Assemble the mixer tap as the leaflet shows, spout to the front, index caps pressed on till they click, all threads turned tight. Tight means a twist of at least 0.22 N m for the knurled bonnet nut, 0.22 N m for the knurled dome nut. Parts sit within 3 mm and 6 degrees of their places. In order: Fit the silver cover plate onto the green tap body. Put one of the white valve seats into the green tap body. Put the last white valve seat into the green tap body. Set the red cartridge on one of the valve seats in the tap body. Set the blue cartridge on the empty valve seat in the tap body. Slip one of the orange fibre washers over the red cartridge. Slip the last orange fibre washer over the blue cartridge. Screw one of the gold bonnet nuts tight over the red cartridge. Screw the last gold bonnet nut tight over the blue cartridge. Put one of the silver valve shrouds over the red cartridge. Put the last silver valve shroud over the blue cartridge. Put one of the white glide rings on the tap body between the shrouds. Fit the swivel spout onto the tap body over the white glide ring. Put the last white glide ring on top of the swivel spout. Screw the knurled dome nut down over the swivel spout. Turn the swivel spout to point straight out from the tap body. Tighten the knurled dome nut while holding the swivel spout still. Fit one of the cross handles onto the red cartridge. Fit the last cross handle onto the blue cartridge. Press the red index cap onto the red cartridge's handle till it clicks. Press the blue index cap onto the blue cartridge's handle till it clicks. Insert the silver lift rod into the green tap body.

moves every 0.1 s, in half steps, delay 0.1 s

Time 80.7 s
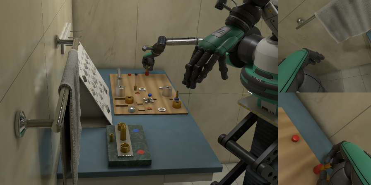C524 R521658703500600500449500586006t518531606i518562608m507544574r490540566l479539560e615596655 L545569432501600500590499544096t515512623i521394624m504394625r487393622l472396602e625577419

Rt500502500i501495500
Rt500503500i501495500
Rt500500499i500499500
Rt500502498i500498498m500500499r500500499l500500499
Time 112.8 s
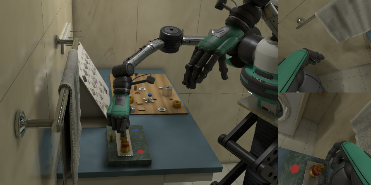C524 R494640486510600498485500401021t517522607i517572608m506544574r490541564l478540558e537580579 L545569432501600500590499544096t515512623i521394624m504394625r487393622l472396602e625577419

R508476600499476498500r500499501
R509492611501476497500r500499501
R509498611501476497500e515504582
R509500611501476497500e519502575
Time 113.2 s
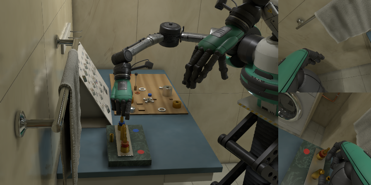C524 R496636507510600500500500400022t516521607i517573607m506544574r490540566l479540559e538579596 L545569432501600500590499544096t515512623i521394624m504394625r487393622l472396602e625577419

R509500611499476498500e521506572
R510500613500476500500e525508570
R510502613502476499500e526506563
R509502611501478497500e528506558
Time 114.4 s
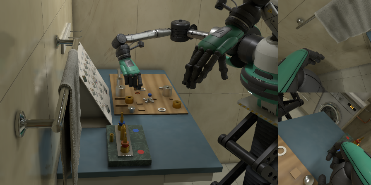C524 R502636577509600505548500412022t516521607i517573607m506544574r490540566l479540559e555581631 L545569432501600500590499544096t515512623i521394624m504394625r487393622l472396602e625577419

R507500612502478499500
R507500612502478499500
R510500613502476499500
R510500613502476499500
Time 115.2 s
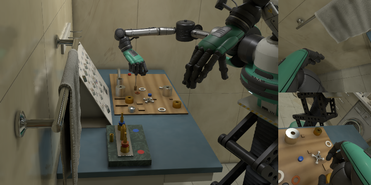C524 R505638622506600507574500433022t516521607i517573607m506544574r490540566l479540559e562582639 L545569432501600500590499544096t515512623i521394624m504394625r487393622l472396602e625577419

R505576547
R502584523502498499500
R501576511e486512485
R501558502e487508486
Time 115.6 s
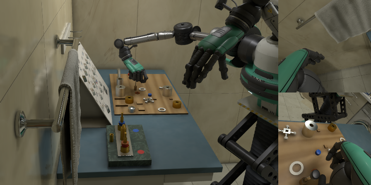C524 R506653631507599508577499436022t516521607i517573607m506544574r490540566l479540559e561585637 L545569432501600500590499544096t515512623i521394624m504394625r487393622l472396602e625577419

R500532500
R500514500
R501502502
hold
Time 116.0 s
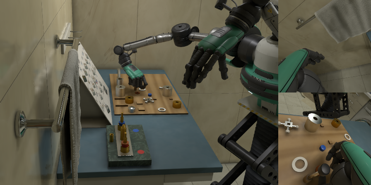C524 R506660631507599508577500436022t516521607i517573607m506544574r490540566l479540559e558587635 L545569432501600500590499544096t515512623i521394624m504394625r487393622l472396602e625577419

hold
R499510498
R501520497
R501526497
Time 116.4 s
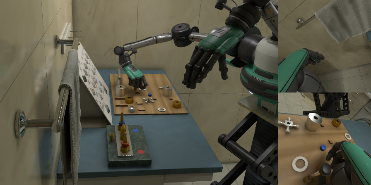C524 R506661631507599508577500436022t516521607i517573607m506544574r490540566l479540559e558587635 L545569432501600500590499544096t515512623i521394624m504394625r487393622l472396602e625577419

R499526498
R500526500
R500522500
R502512499
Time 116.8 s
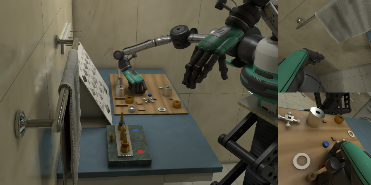C524 R506667631507599508577500436022t516521607i517573607m506544574r490540566l479540559e557589633 L545569432501600500590499544096t515512623i521394624m504394625r487393622l472396602e625577419

hold
hold
Rt500503500i500498501
Rt501509500i501492501
Rt501512500i501488500
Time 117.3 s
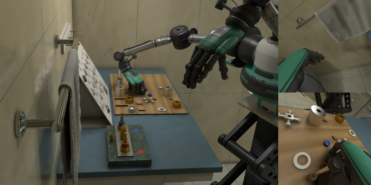C524 R506668630506599508577500436021t516522607i517572608m506544574r490540566l479540559e557590633 L545569432501600500590499544096t515512623i521394624m504394625r487393622l472396602e625577419

Ri502488500
Rt500503500i500499499
Rt500496498i501498497m500500499
Rt500499497i501495496m500500497r500500497l500500498
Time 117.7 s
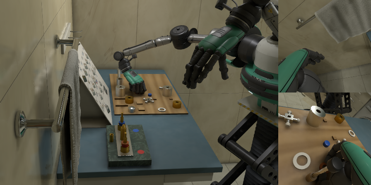C524 R506667630506599508577500436010t517529608i518565609m506544574r490540566l479540559e557589633 L545569432501600500590499544096t515512623i521394624m504394625r487393622l472396602e625577419

Ri500496498
R500500500t500503499i500496500m500500497r500500497l501500497
Rt500504499m500500497r500500497
Rm500500497l501500498
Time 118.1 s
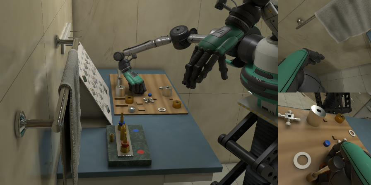C524 R506668631507599508577500436011t517527606i518563607m506544571r490540563l479540557e557590633 L545569432501600500590499544096t515512623i521394624m504394625r487393622l472396602e625577419

Ri501495499m500500497r500500497l500500498
Rm500500497l500500498
R500500500m500500497r500501497l500500498
R500490500
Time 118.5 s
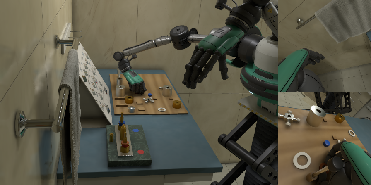C524 R506667630507599508577500436011t518528607i518564608m506544567r490540560l479540554e557590633 L545569432501600500590499544096t515512623i521394624m504394625r487393622l472396602e625577419

R499476498m500500497l500501498
R498458481500502500500m500501498r499501498
R495450458500508500500
R490458429500514500500
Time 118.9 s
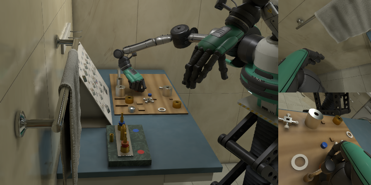C524 R505663629507599508577500436011t518528606i518564609m506544563r490541557l479541552e558588634 L545569432501600500590499544096t515512623i521394624m504394625r487393622l472396602e625577419

R488472406500518500500i501494497r500502499l500501499
R485478394500518500500
R484478392500520500500e484490485
R486478392500520500500
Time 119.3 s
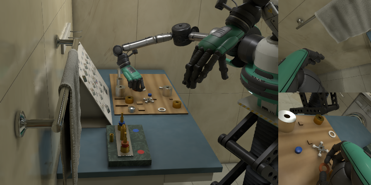C524 R503656611507599508569500428011t518528606i518564609m506545563r490543556l478542551e558586634 L545569432501600500590499544096t515512623i521394624m504394625r487393622l472396602e625577419

R486478392498520501500
R486478392498520501500
R485478394498520501500
R485478394498520501500
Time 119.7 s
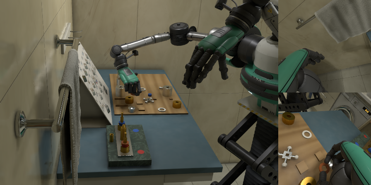C524 R500651589508599507558500419011t518528607i518564609m506545563r490543556l478542551e554585630 L545569432501600500590499544096t515512623i521394624m504394625r487393622l472396602e625577419

R486478393498520501500e475490467
R486478392500520500500
R484478392500520500500
R485478394498520501500
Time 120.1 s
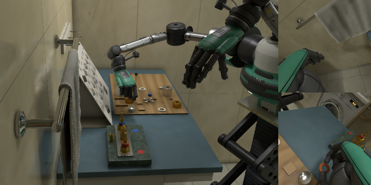C524 R496647566510599505546500411011t518528607i518564609m506545563r490543556l478542551e549583623 L545569432501600500590499544096t515512623i521394624m504394625r487393622l472396602e625577419

R485478394499520503500
R485478394499520503500e476488450
R485478394498520501500
R485478399498520501500
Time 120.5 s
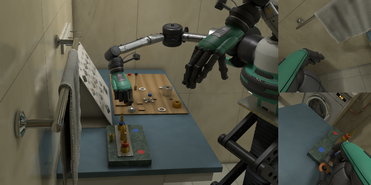C524 R493642544510599504533500405011t518528607i518564609m506545563r490543556l478542551e543582612 L545569432501600500590499544096t515512623i521394624m504394625r487393622l472396602e625577419

R486482407501518502500
R490486429501514502500
R494490454499508503500
R497494479498504501500
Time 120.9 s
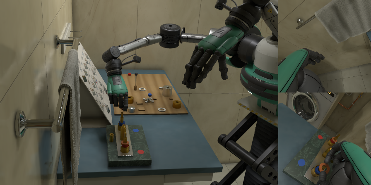C524 R491638524511599503521500402011t518528607i518564609m506545563r490543556l478542551e539581601 L545569432501600500590499544096t515512623i521394624m504394625r487393622l472396602e625577419

hold
hold
hold
hold
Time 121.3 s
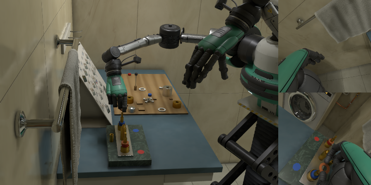C524 R490638522511599502519500402011t518528607i518564609m506545563r490543556l478542551e539581599 L545569432501600500590499544096t515512623i521394624m504394625r487393622l472396602e625577419

hold
R498508501
R497516499
R497520499e500502496
R500520500
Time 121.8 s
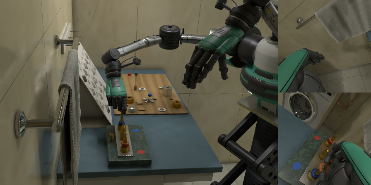C524 R490640521511599502519500402011t518528607i518564609m506545563r490543556l478542551e539582599 L545569432501600500590499544096t515512623i521394624m504394625r487393622l472396602e625577419

R500520500
R500524500
R500526500
R502528499
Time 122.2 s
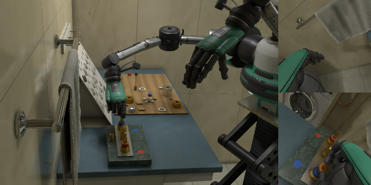C524 R490645521511599502519500402011t518528607i518564609m506545563r490543556l478542551e538583598 L545569432501600500590499544096t515512623i521394624m504394625r487393622l472396602e625577419

R503528501
R501524502
R500514500
hold
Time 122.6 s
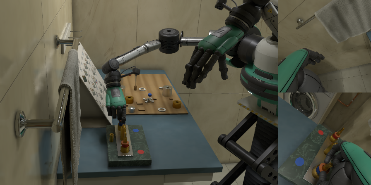C524 R490650522511599502519500402011t518528607i518564609m506545563r490543556l478542551e538586597 L545569432501600500590499544096t515512623i521394624m504394625r487393622l472396602e625577419

hold
hold
Rt500501499i500497498
Rt501500500i500499500
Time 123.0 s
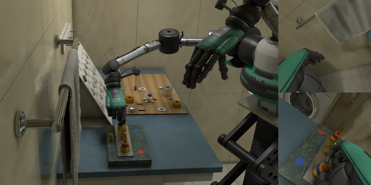C524 R490650521511599502519500402011t518528607i518564609m506545563r490543556l478542551e538586597 L545569432501600500590499544096t515512623i521394624m504394625r487393622l472396602e625577419

Rt500499500i500501500
Rt499498500i500502500
Rt499497500i500503500
Rt499496500i499506500m500499505r500498504l500499504
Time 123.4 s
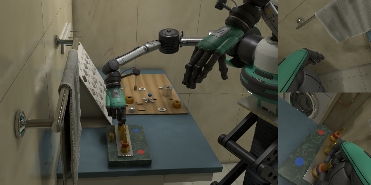C524 R490650521511599502519500402013t517527607i518565608m506545563r490543556l478542551e538586597 L545569432501600500590499544096t515512623i521394624m504394625r487393622l472396602e625577419

Rm500498507r500499504l500499503
Rt500499500m500499507r500498507l501498505
Ri500500499m500500506l500500503
Rr500500503l500500503
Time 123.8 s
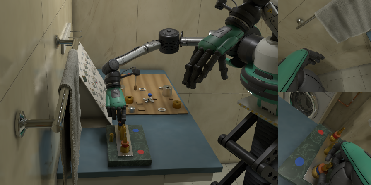C524 R490650521511599502519500402018t517524607i517570608m506543571r490541562l478540555e538586597 L545569432501600500590499544096t515512623i521394624m504394625r487393622l472396602e625577419

R501494502r500500502l500500502
R500482500m500500501r500500502
R500464500l500500501
R500448500r500500502l500500501e501472506
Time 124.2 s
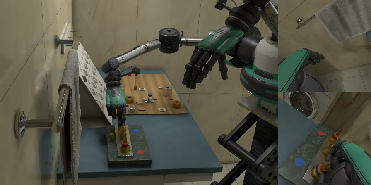C524 R490648521510599502519500402018t517524607i517570608m506543574r490541565l478540558e538586598 L545569432501600500590499544096t515512623i521394624m504394625r487393622l472396602e625577419

R500448500
R500458500
R501476502
R501488502l501499501
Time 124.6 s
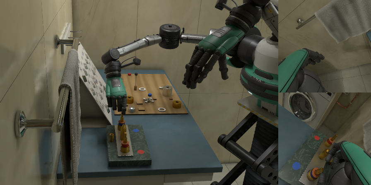C524 R490639521510599502519500402017t517524607i517570608m506543574r490541566l478540559e538581599 L545569432501600500590499544096t515512623i521394624m504394625r487393622l472396602e625577419

hold
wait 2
Rt500499501i500501502m500500501
Rt501494509i500509511m499501512
Rt502482516i501522517m499510532
